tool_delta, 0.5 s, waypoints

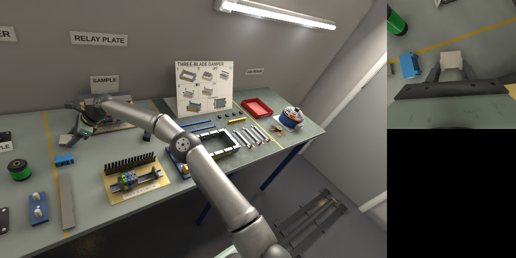R -328 677 586, -55 82 -18, -30 0 95, 53. Camera 696, 17 64 75, 96 -26 0

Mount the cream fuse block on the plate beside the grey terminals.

R458455436508500487491
